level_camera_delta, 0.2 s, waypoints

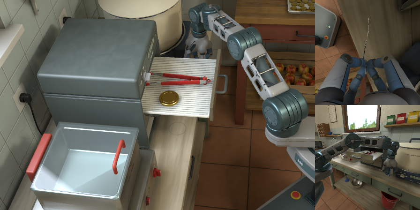R 53 1259 1456, -6 100 2, -29 -4 96, 9, tips 0 -15 153, 12 0 152, 0 12 152, -14 0 153. Camera 1326, -7 72 69, 100 10 0

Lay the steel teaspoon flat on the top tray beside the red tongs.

R500474498501517503491t500515491i479499486m499480487r525499483
